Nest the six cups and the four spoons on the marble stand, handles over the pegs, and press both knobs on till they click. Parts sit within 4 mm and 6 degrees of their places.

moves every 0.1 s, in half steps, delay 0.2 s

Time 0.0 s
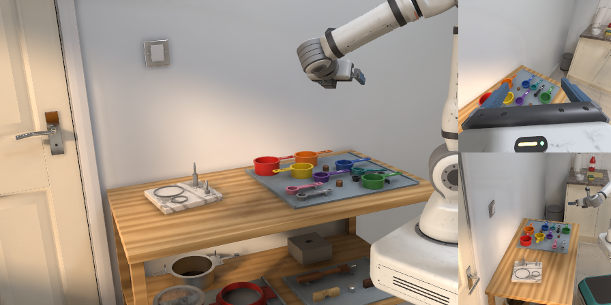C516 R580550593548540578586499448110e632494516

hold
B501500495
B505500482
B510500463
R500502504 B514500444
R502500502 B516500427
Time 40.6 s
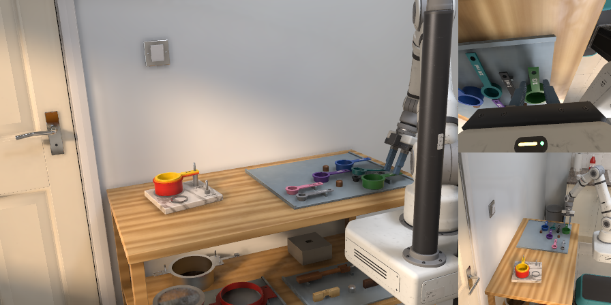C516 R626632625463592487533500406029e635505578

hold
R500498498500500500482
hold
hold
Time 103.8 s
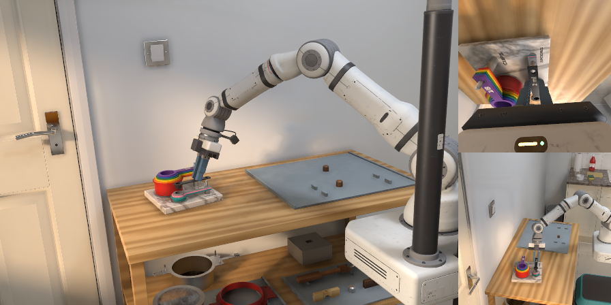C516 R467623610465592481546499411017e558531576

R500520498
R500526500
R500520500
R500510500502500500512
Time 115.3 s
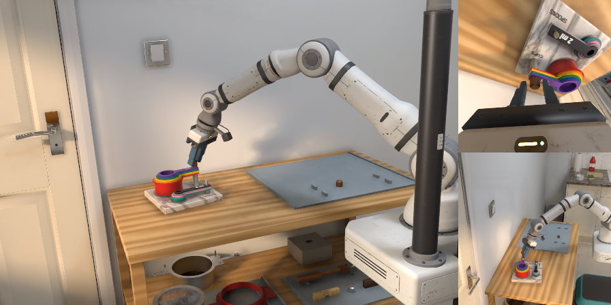C516 R465613634463590523447499415037e561527574

R602498492498492498500
R608502488498490498500
R610504488498490498500
R610504490500492498500
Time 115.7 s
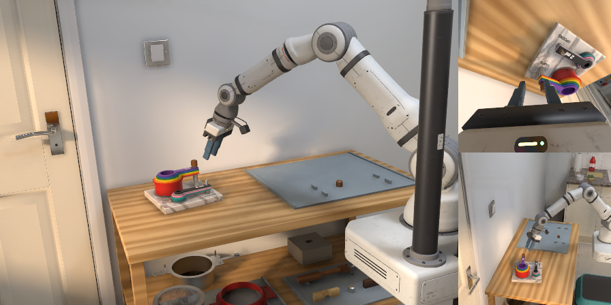C516 R484611632462590520452499413038e574516571

R608506490500492498500
R608506490498490498500
R608506490498490498500
R610506490498490498500
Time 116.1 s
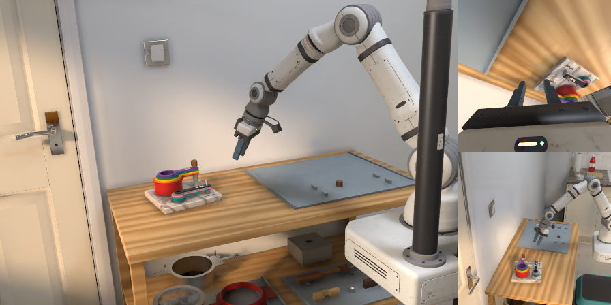C516 R510612630462591517459500409038e588507568

R610508488498490498500
R608510488500492498500
R608512490500492498500
R608512490498490498500
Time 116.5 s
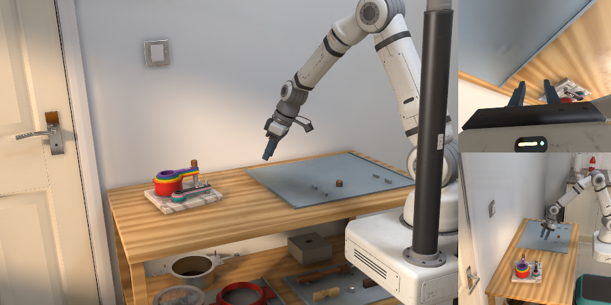C516 R531614628461591514465499406038e600501564

R608514490498490498500
R608518490500490498500
R608522490500492498500
R606526490498492498500
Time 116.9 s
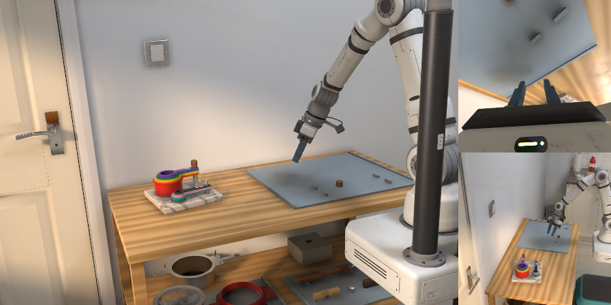C516 R555617626461591511471500404038e610499561

R596532491498492498500
R583540493500492498500
R559544495500494498500
R535544496
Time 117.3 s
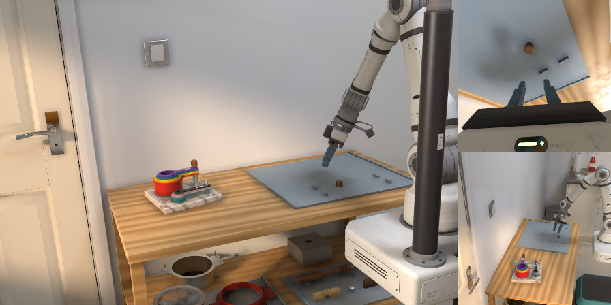C516 R578624624460591509478500403038e616499563

R514530498
R504514500
R500506500500500498500
hold
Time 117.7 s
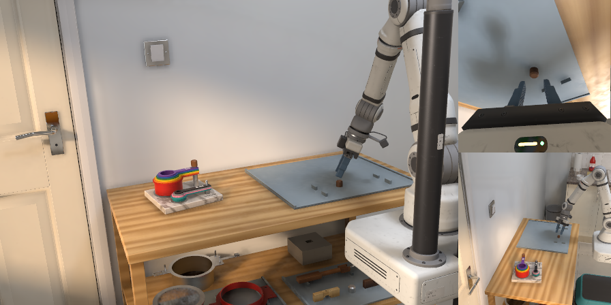C516 R583630624461592508479500402038e617500568

hold
hold
hold
R500518500
R500534500500500500493
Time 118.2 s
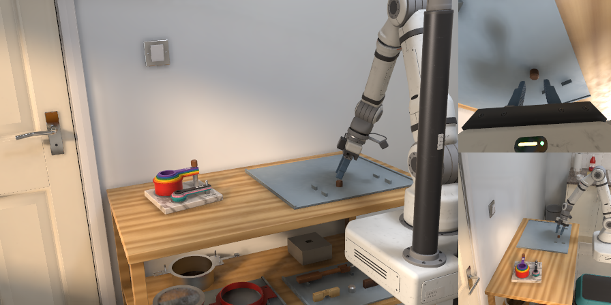C516 R583631624461592508479500402038e616500569

R500534500
R500522500
R502510498
hold
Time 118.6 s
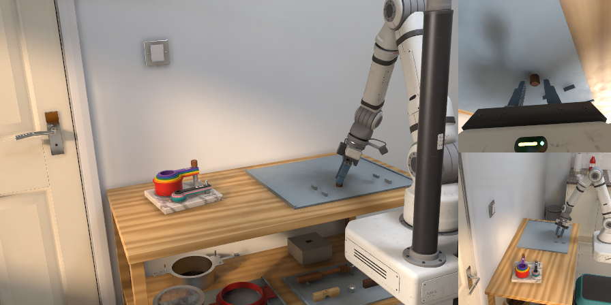C516 R583637624461592508479500402033e615503575

R500500500
R500500500500500500480
hold
hold
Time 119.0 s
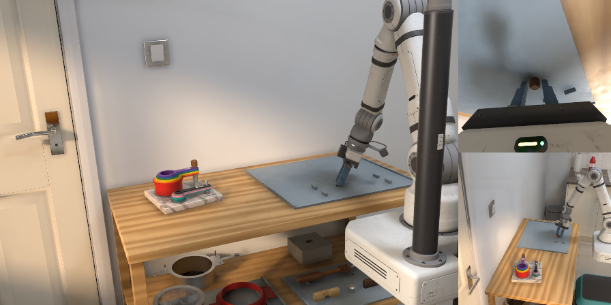C516 R583638624461592508479500402027e615503575

hold
hold
hold
R492476499
R480454500
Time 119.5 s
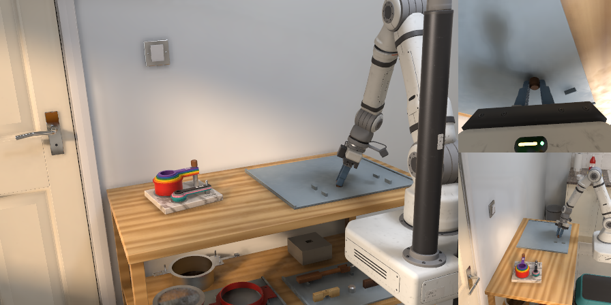C516 R583638624461592508479500402021e615503575

R452446497500502500500
R424452495
R404462493500504500500
R396470492500506502500
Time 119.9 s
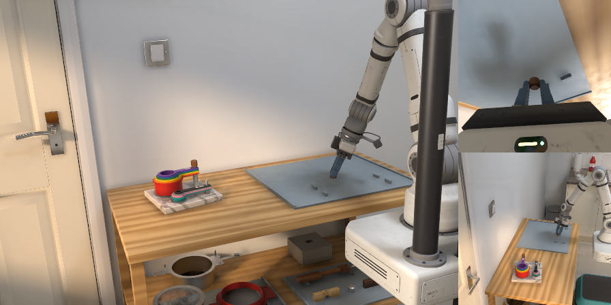C516 R573628623462592509478500403021e613500566

R394476492500506502500
R392480492
R390482491500504502500
R390486491500506502500
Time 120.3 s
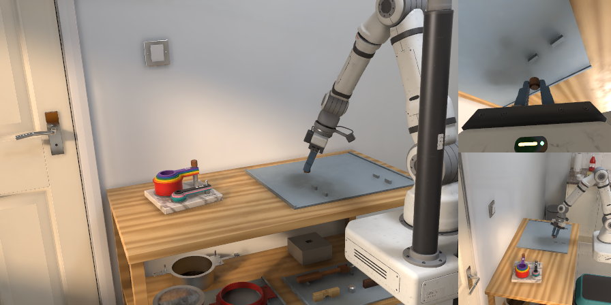C516 R551622621462592510474500403021e606500563

R390488491500506500500
R390490491500504500500
R392492492500504502500
R392492492500506502500
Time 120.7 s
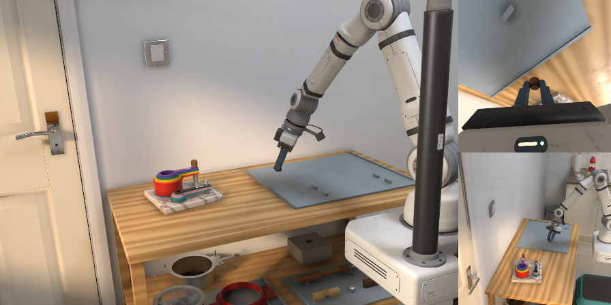C516 R527619619463592511470500404021e595503563

R390492491500506502500
R390494491500506502500
R392496492
R392496492500504500500
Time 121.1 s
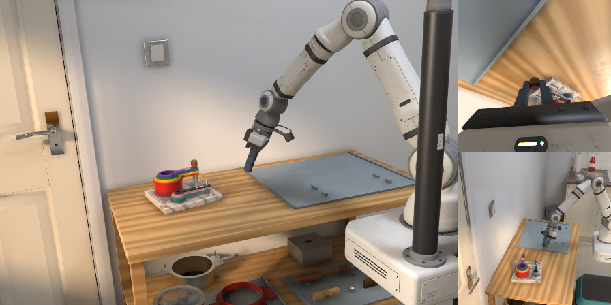C516 R503618617463592513466499406021e583508565

R398500492500506500500
R408504494
R428510494500502502500
R450516494500502502500
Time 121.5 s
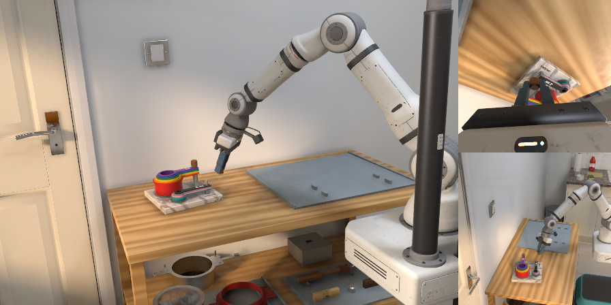C516 R481618615464592514463499407021e570516566

R474514497
R494508501
R502504502
hold
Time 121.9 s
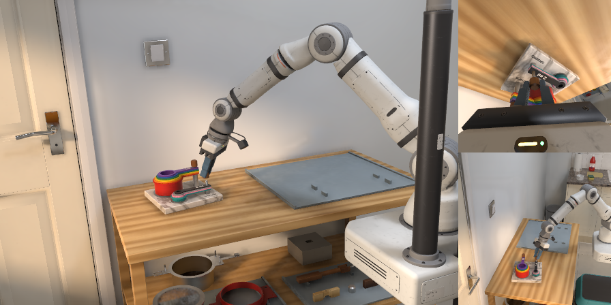C516 R474621614463592514462499407021e565520567

hold
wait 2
R500504498
R502508498
R502512498
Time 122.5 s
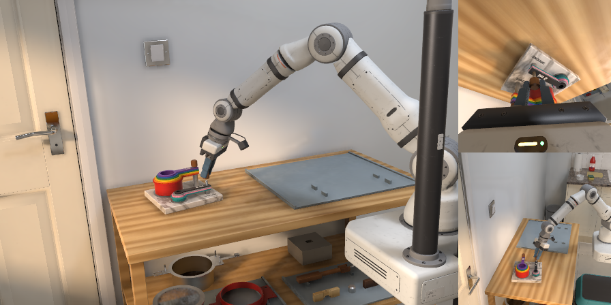C516 R474621614463592514462499407021e565520567

R500514500
R500514500
R500514500
R500514500
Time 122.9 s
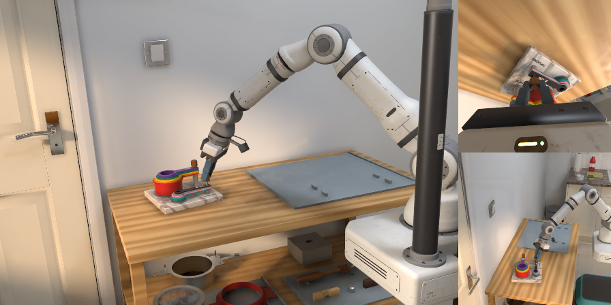C516 R474624614463592514462499407021e564521567

R500516500
R502518498
R502522498
hold
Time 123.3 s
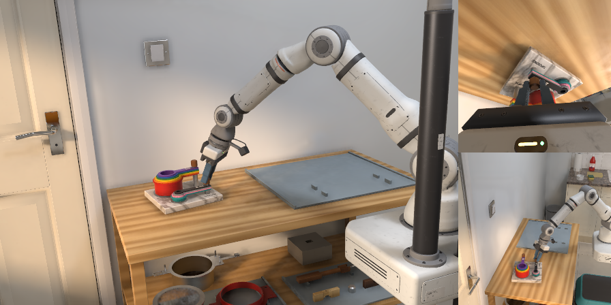C516 R474625614462592514462499407021e563522568

hold
hold
R500510498
R500506498
R500500500
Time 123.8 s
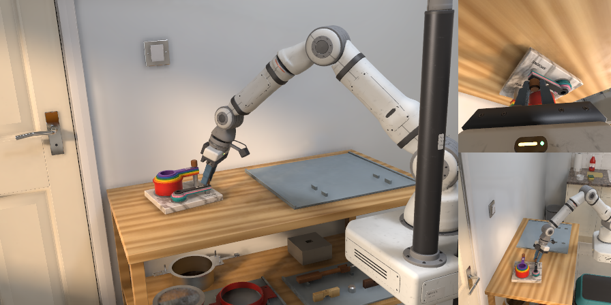C516 R474626614462591514462499407021e563522568

R500494500
R500492500
hold
hold
